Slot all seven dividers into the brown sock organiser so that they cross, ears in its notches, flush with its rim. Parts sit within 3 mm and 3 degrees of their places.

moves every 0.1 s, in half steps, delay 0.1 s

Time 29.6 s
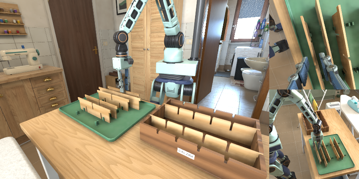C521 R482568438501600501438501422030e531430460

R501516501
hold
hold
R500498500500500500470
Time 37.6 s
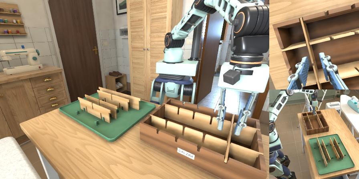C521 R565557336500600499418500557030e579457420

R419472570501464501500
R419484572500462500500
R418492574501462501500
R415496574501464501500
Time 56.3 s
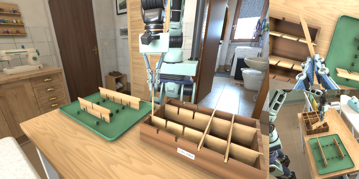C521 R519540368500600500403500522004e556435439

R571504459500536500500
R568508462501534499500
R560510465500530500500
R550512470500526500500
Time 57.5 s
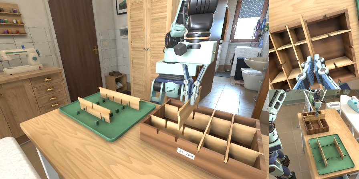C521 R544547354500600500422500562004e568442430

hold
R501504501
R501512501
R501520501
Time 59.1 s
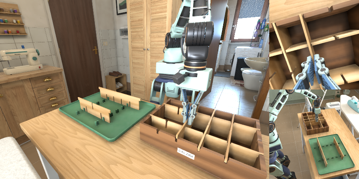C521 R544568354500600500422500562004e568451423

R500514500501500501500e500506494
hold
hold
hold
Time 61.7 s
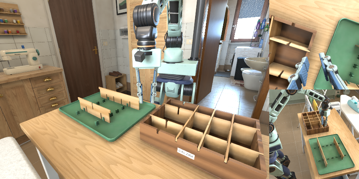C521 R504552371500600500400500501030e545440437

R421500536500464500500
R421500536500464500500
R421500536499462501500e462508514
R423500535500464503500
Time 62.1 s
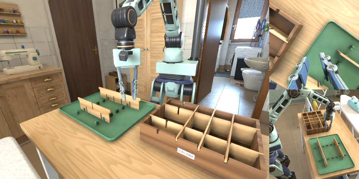C521 R486552379500600500404500473030e535441440

R423500535501464501500
R419500537500462500500
R421504536500462500500
R425506534499464501500
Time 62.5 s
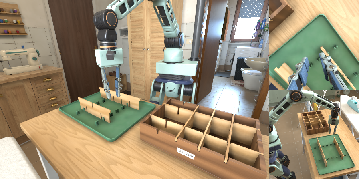C521 R469552387500600500415500447030e525445443

R429508532500466500500
R433508531500470500500
R441512525499474501500
R451514523499478501500
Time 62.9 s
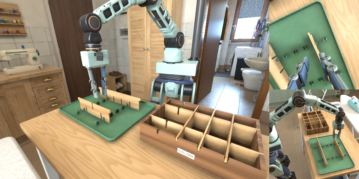C521 R455554393500600500430500429030e515450447

R462518517500482500500
R472520512501486501500
R485518508
R494512503499498501500
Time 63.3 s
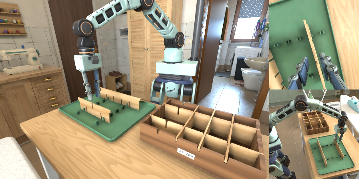C521 R448558396500600501438501422030e511454447

hold
R500502500
hold
R500500500
R500502500
R500512500
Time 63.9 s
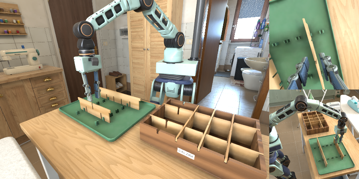C521 R448559396500600500438500422030e510454448

R500524500
R500538500501500499500
R499544499
R499542499
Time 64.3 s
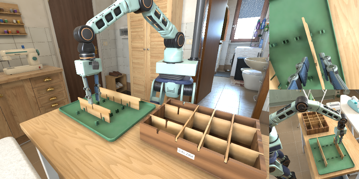C521 R448565396501600501438501422030e508458446

R500530500
R501516501
hold
hold
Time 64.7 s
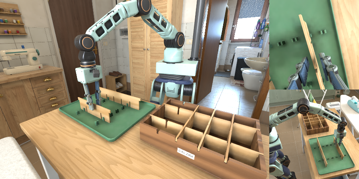C521 R448571396501600501438501422030e508460446

R500498500500500500470
hold
hold
hold
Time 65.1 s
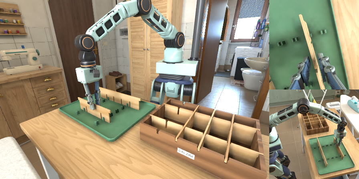C521 R448570396501600501438501422010e508460446

hold
hold
hold
hold
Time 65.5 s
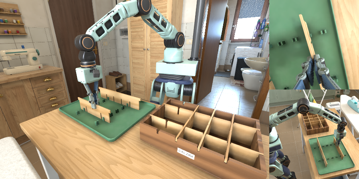C521 R448570396501600501438501422004e508460446

R500488500
R500472500
R500444500
R501424499
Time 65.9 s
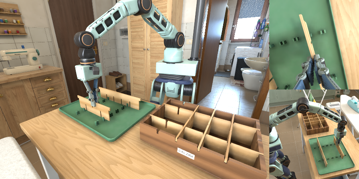C521 R448564396501600500438501422004e509457447

R514410494500508500500
R529412489500516500500
R547428481501524499500
R561450475501532499500
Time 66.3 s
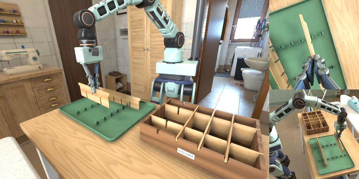C521 R454546394500600500429500429004e516447449

R566472473501536499500
R567480472500536500500
R567486472500536500500
R568492473501536499500
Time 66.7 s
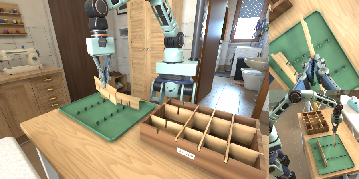C521 R469541388500600500413500451004e526441447

R568496473501538499500
R566496473500536500500e545486484
R567498472500536500500
R568500473501536499500
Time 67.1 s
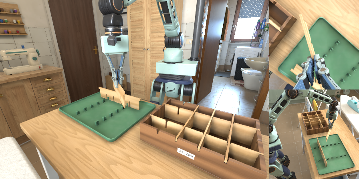C521 R484540382500600500403500478004e536437444

R566500473501536499500
R566500473500536500500
R567500472500536500500
R568500473500536500500
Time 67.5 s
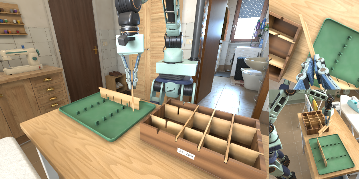C521 R499540376500600500400500505004e544435442

R567500475500536500500
R567502475500536500500
R567504472500536500500
R564504472501534499500
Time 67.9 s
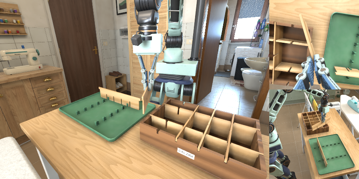C521 R513541371500600500405500532004e552435440

R561508475500532497500
R556510478499530499500
R547512481500526500500
R542512484500522500500
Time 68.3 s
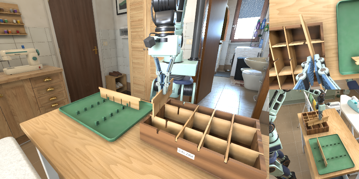C521 R526543366500600500415500553004e558436438

R532516489500518500500
R524518492500512500500
R514516494500508500500
R506512497
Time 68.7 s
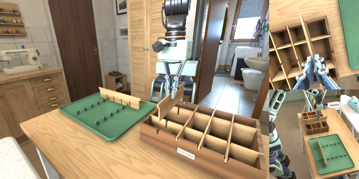C521 R531546364500600500421500562004e561437436

hold
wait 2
R500500500
hold
R501506499
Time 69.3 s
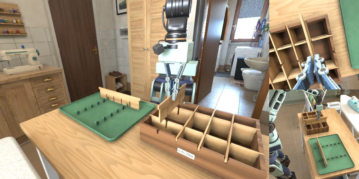C521 R531547364500600500422500562004e561437435

R501512499
R501520499
R500526500
R500528500
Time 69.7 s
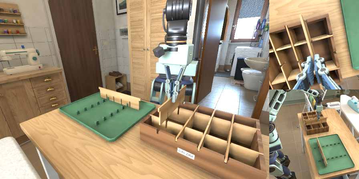C521 R531551363500600500422500562004e561439434

R501528501
R500530500
R500532500
R500534500
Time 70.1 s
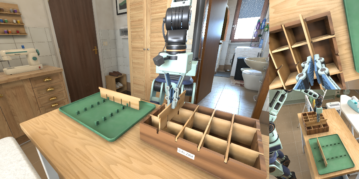C521 R532557363500600500421500562004e561441431

R500534500
R499532501
R499532501
R500528500
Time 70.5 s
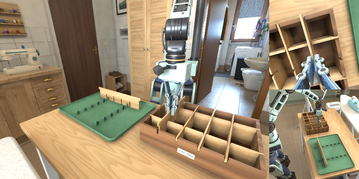C521 R531565364500600500421500562004e560444429

R500524500
R500520500
R500514500499500501500
hold
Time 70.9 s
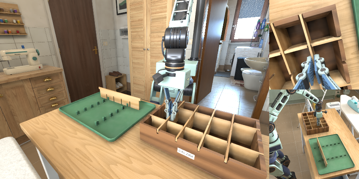C521 R531570363500600500422500562004e560446427

hold
R500504500500500500524
hold
hold
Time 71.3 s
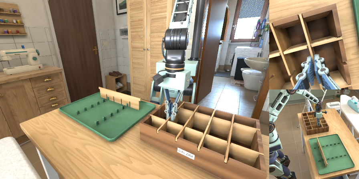C521 R531570364500600500422500562006e559447427

hold
hold
hold
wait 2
R500486500
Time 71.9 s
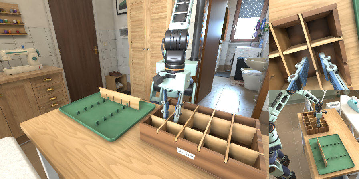C521 R531570364500600500422500562030e560447427

R499470501
R493448507500496500500
R485432516500488500500
R470438535500478500500
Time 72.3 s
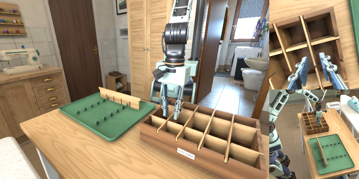C521 R530562364499600500420500560030e559441432

R457456553501468501500e485462540
R450474557503464500500e479470538
R450482557501462499500e474474536
R451488556500464500500e473478535
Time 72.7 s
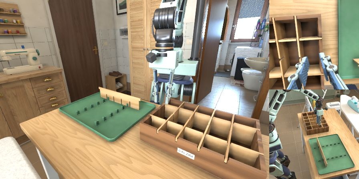C521 R521553375499600500408500539030e555433441

R450492557500464500500e473482535
R451496556501464501500e474486531
R451498556501464501500
R451498558501462501500
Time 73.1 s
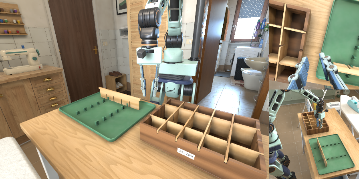C521 R510552388499600500401499512030e549430448

R450500560501462499500
R450500557501464499500
R450500557500464500500
R451500556501464501500
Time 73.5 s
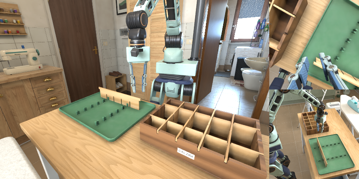C521 R499552400500600500401500484030e542428455

R451500558501462501500
R450502557500462500500
R448502559500464500500
R451504556500464500500
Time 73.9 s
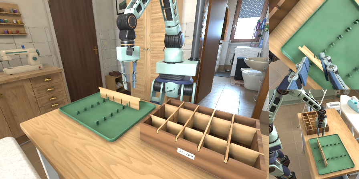C521 R488552413500600500410500457030e537427461

R453504557501464501500
R455508554501466501500
R458510548500468500500
R463512542500474500500
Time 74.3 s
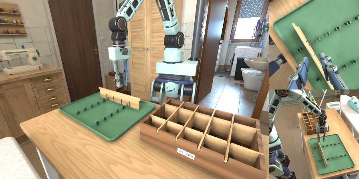C521 R478553425500600500425500434030e531427466

R469512537501478501500
R476516526501482501500
R481518521500486500500
R489518512500492500500
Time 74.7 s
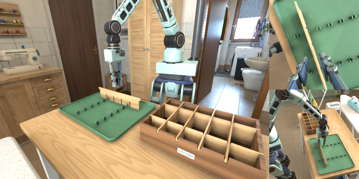C521 R472556432500600500436500423030e526429468

R496512504
hold
R501502501
hold
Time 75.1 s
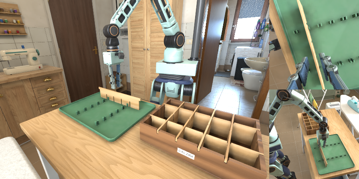C521 R471558433500600500438500422030e525429468

R500500500
R499502499
R500512500
R501524501
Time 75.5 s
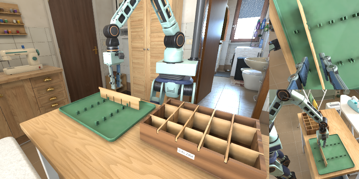C521 R471560433500600500438500422030e525430468

R501538501
R499546501
R500540500
R500528500500500500500
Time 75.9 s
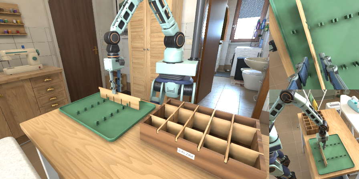C521 R471568433500600500438500422030e520434465

R500516500
hold
hold
R500498500500500500470
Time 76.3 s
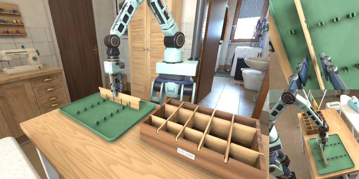C521 R471570433500600500438500422030e519435465

hold
R500500500
hold
hold
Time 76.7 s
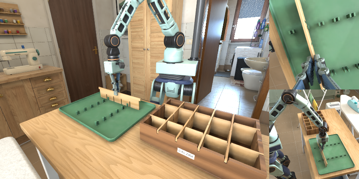C521 R471570433500600500438500422004e519435465

hold
hold
hold
R500488500
R500472500
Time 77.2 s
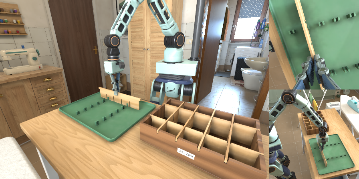C521 R471570434500600500438501422004e520434465

R500444500e529476510
R503424497
R512410487
R525412476
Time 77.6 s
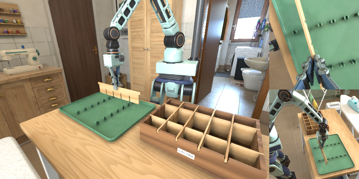C521 R471557433500600500438500422004e528428469

R544426456
R561448440
R571468429
R575482428
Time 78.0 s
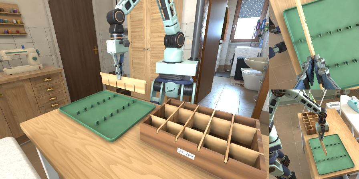C521 R482542423500600500438500422004e538423469

R576490426
R575496425
R575498425
R575500425
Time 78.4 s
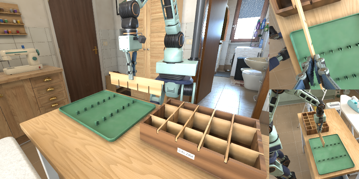C521 R499540406500600501438501422004e543423464

R575500425
R576500426
R576500426
R575500425
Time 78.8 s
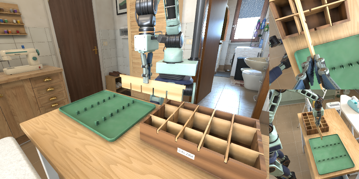C521 R515540390500600501438501422004e547425457

R578500425
R576500426
R574502426
R574504426
